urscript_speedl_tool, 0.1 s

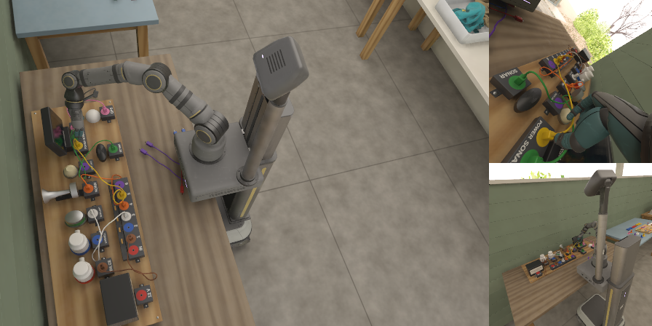R -401 1430 844, -15 99 -5, 22 -2 -98, 17, tips 14 18 104, 13 61 105, 5 36 62. Base. Camera 1556, 15 87 47, 98 -17 0

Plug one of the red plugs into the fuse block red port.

speedl(in_tool([0.010, -0.011, -0.161, 0.09, 0.28, 0.48]), a=5)
rq_move(205)
set_thumb([-0.006, 0.010, 0.004])
set_index([0.000, 0.000, 0.000])
set_middle([0.000, 0.000, 0.000])
set_base([0.000, 0.000, 0.00])
